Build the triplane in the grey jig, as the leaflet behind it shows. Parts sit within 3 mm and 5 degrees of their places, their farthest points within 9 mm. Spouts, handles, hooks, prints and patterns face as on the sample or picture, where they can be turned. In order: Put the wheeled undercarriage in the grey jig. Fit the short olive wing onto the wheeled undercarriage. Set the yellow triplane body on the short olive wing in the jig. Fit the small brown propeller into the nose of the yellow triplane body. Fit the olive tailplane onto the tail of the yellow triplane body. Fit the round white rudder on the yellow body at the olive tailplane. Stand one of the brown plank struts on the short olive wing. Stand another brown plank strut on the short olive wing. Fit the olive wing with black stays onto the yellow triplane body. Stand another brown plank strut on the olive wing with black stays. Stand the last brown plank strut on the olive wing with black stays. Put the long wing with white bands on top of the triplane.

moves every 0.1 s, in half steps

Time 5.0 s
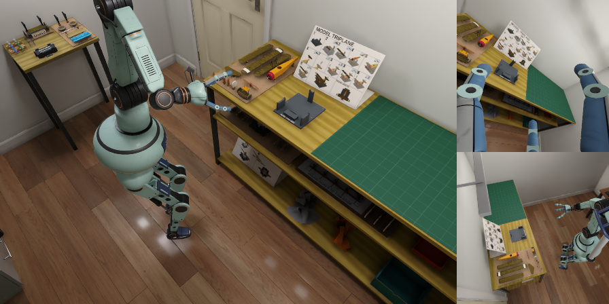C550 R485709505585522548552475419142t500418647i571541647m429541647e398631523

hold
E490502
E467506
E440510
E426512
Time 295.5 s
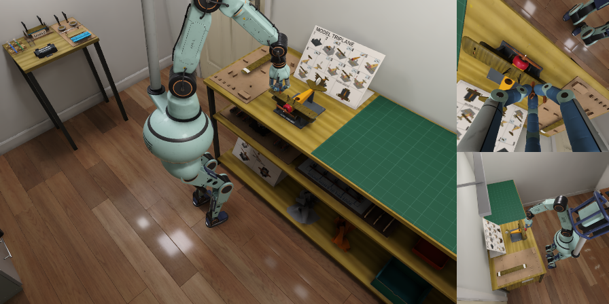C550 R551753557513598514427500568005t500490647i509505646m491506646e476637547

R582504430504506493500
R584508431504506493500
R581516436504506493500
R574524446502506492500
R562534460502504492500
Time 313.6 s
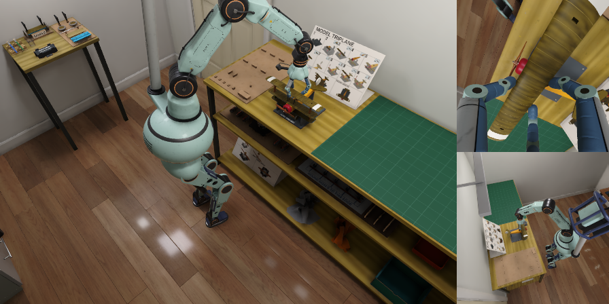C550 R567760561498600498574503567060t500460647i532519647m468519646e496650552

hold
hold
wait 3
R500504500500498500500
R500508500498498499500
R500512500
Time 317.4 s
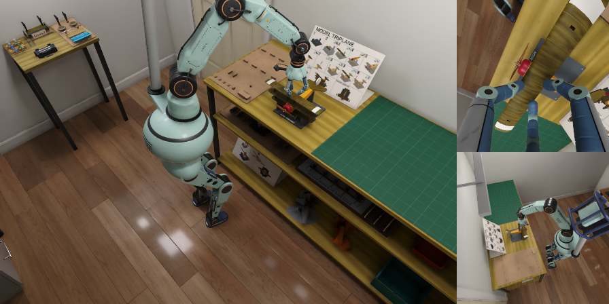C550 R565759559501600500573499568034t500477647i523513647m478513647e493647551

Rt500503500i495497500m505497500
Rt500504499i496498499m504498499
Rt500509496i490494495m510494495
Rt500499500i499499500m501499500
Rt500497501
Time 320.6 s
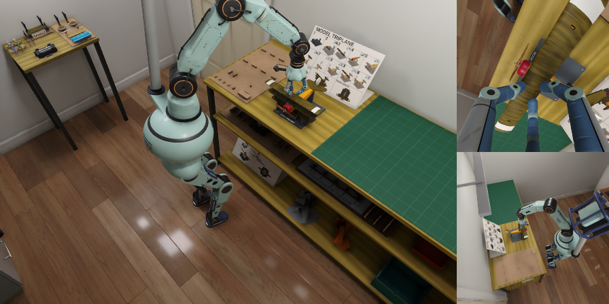C550 R565760560501600500573499568027t500479647i519511646m481511647e494647551

R500470500t500494500i505503500m495503500
R500454500t500487500i511506500m489506500
R498440499
R486430497502500492500
R471426496502500483500
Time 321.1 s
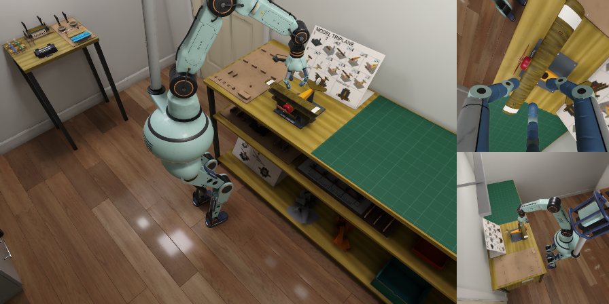C550 R563744559505600501573495568051t500466647i529517646m471517647e486642550

R455438495503500477500
R449456494503500472500
R447466490504500471500
R446470492504500471500
R450474492505500473500
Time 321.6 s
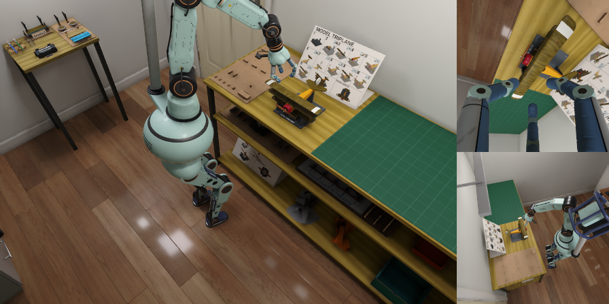C550 R550733557532595505569473567052t500466647i530517646m470517647e457632547

R458480494503500477500
R471486496502500483500
R481490497501500489500
hold
hold
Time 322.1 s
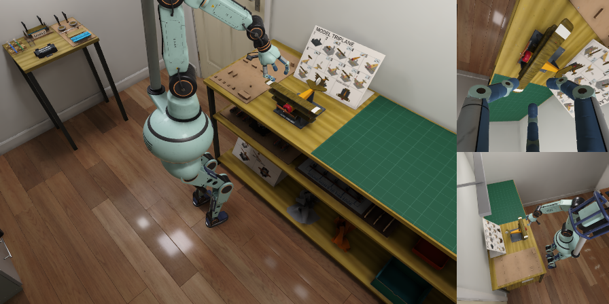C550 R544730556543590506566464566052t500466647i530517646m470517647e443630545

R500500500
hold
hold
hold
hold
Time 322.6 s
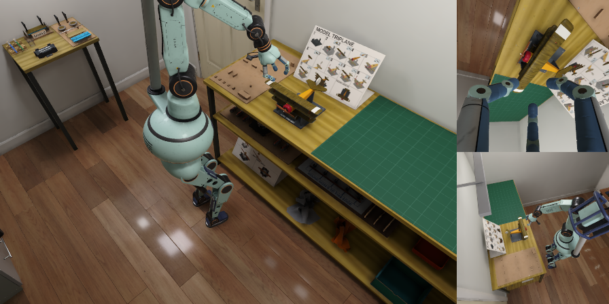C550 R544730556542590506566465566052t500466647i530517646m470517647e443630545

hold
hold
hold
hold
hold
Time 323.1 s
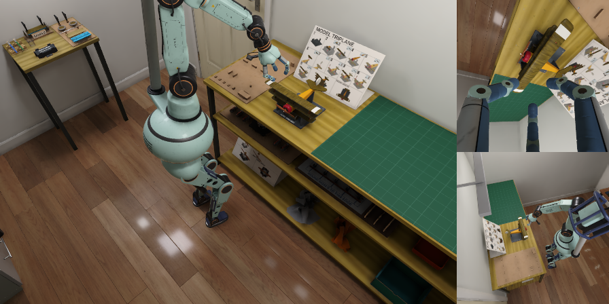C550 R544730556542590506566465566052t500466647i530517646m470517647e443630545

done
